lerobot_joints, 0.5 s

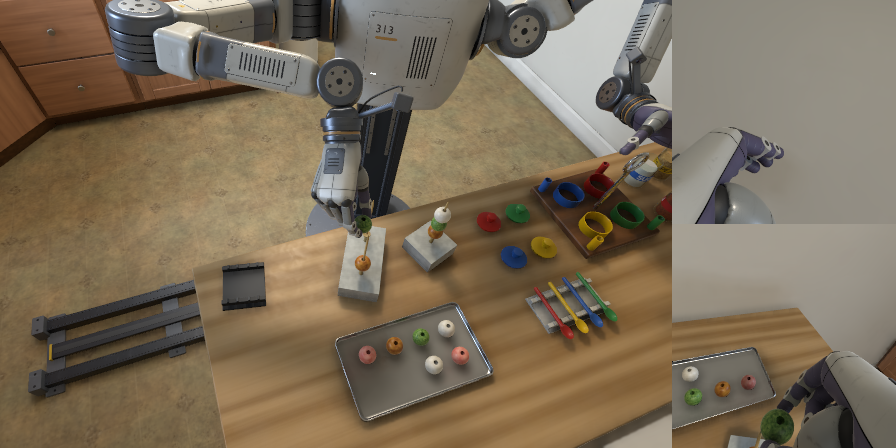R joints 105 41 -96 126 -121 76 -63, 510 -60 200, 13 39 -91, 95 -31 0, 13, tips 16 28 124, 16 68 125, 6 44 66, -10 42 59, -22 40 54. L joints 28 132 -80 141 105 68 55, 371 442 295, 87 -48 -6, -46 -78 -42, 96, tips 15 12 123, 21 -106 124, 4 -106 125, -13 -107 122, -28 -104 102. Torso joints 620. Base. Camera 921 -95 755, -59 -1 -81, -9 99 5
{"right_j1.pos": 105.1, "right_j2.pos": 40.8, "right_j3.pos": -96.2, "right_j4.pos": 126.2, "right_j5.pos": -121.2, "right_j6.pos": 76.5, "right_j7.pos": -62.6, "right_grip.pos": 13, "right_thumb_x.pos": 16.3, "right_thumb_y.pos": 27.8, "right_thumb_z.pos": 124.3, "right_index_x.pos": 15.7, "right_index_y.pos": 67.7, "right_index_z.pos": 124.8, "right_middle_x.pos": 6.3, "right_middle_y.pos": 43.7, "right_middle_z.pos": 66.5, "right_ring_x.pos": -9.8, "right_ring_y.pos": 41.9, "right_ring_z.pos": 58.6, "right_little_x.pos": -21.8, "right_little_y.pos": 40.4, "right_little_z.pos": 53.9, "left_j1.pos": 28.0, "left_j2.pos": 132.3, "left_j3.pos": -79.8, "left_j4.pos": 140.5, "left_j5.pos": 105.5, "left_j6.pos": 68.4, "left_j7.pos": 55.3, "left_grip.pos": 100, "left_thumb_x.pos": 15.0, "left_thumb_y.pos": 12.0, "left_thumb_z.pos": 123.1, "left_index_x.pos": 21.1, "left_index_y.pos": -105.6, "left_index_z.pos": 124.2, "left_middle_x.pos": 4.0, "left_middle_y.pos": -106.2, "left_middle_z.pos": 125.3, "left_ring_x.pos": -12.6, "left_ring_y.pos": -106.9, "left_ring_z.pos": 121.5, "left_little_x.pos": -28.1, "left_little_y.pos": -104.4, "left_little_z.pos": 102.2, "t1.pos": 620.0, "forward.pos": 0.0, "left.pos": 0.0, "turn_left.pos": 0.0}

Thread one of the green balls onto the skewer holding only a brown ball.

{"right_j1.pos": 103.0, "right_j2.pos": 38.1, "right_j3.pos": -97.3, "right_j4.pos": 124.4, "right_j5.pos": -123.4, "right_j6.pos": 75.9, "right_j7.pos": -61.7, "right_grip.pos": 0, "right_thumb_x.pos": 17.0, "right_thumb_y.pos": 33.6, "right_thumb_z.pos": 123.2, "right_index_x.pos": 16.2, "right_index_y.pos": 62.6, "right_index_z.pos": 123.7, "right_middle_x.pos": 6.3, "right_middle_y.pos": 43.7, "right_middle_z.pos": 66.4, "right_ring_x.pos": -9.9, "right_ring_y.pos": 41.6, "right_ring_z.pos": 58.6, "right_little_x.pos": -21.1, "right_little_y.pos": 39.6, "right_little_z.pos": 54.7, "left_j1.pos": 28.0, "left_j2.pos": 132.3, "left_j3.pos": -79.8, "left_j4.pos": 140.4, "left_j5.pos": 105.5, "left_j6.pos": 68.4, "left_j7.pos": 55.3, "left_grip.pos": 100, "left_thumb_x.pos": 15.0, "left_thumb_y.pos": 11.9, "left_thumb_z.pos": 123.1, "left_index_x.pos": 21.1, "left_index_y.pos": -105.6, "left_index_z.pos": 124.2, "left_middle_x.pos": 4.0, "left_middle_y.pos": -106.2, "left_middle_z.pos": 125.3, "left_ring_x.pos": -12.6, "left_ring_y.pos": -106.9, "left_ring_z.pos": 121.5, "left_little_x.pos": -28.1, "left_little_y.pos": -104.4, "left_little_z.pos": 102.2, "t1.pos": 620.0, "forward.pos": 0.0, "left.pos": 0.0, "turn_left.pos": 0.0}
